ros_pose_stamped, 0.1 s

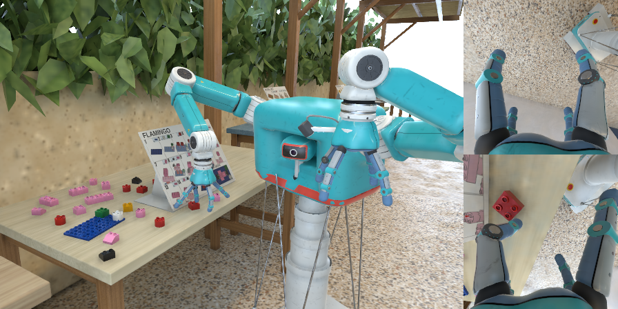R 378 -146 42, 1 0 -100, 5 100 0, 77, tips 0 -46 123, 96 0 109, 0 45 123, -96 0 109. L 403 432 274, 0 0 -100, 0 -100 0, 126, tips 0 73 123, 73 0 123, 0 -73 123, -73 0 123. Base. Camera 935 801 482, -56 -79 -24, -82 58 1
right_pose: {position: {x: 0.3783, y: -0.1455, z: 0.0418}, orientation: {x: 0.026, y: 1.000, z: -0.001, w: 0.003}}
right_gripper: {position: 0.0772}
right_thumb: {thumb_x: 0.0000, thumb_y: -0.0456, thumb_z: 0.1233}
right_index: {index_x: 0.0958, index_y: 0.0000, index_z: 0.1090}
right_middle: {middle_x: 0.0000, middle_y: 0.0451, middle_z: 0.1231}
right_ring: {ring_x: -0.0958, ring_y: 0.0000, ring_z: 0.1089}
left_pose: {position: {x: 0.4034, y: 0.4323, z: 0.2738}, orientation: {x: -1.000, y: 0.001, z: 0.002, w: 0.000}}
left_gripper: {position: 0.1261}
left_thumb: {thumb_x: 0.0000, thumb_y: 0.0727, thumb_z: 0.1231}
left_index: {index_x: 0.0728, index_y: 0.0000, index_z: 0.1231}
left_middle: {middle_x: 0.0000, middle_y: -0.0728, middle_z: 0.1231}
left_ring: {ring_x: -0.0728, ring_y: 0.0000, ring_z: 0.1231}
base: {forward: 0.0000, left: 0.0000, turn_left: 0.000}

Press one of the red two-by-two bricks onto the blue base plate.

right_pose: {position: {x: 0.3771, y: -0.1542, z: 0.0525}, orientation: {x: 0.031, y: 1.000, z: -0.001, w: 0.003}}
right_gripper: {position: 0.0583}
right_thumb: {thumb_x: 0.0000, thumb_y: -0.0336, thumb_z: 0.1233}
right_index: {index_x: 0.0961, index_y: 0.0000, index_z: 0.1092}
right_middle: {middle_x: 0.0000, middle_y: 0.0331, middle_z: 0.1231}
right_ring: {ring_x: -0.0961, ring_y: 0.0000, ring_z: 0.1092}
left_pose: {position: {x: 0.4035, y: 0.4321, z: 0.2738}, orientation: {x: -1.000, y: 0.001, z: 0.002, w: 0.000}}
